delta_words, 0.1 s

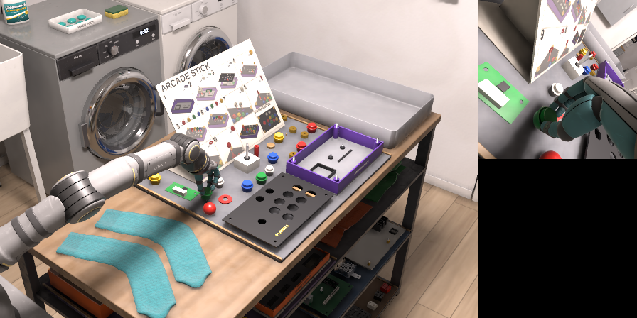R -78 975 1319, 0 100 0, 55 0 83, 18, tips 13 22 104, 17 54 106, 4 52 105. Base. Camera 1023, 0 55 83, 100 -1 0

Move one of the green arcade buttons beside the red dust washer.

R left 1 down 8 near 1 close 15t501512497i500489497m500499500 B500500500
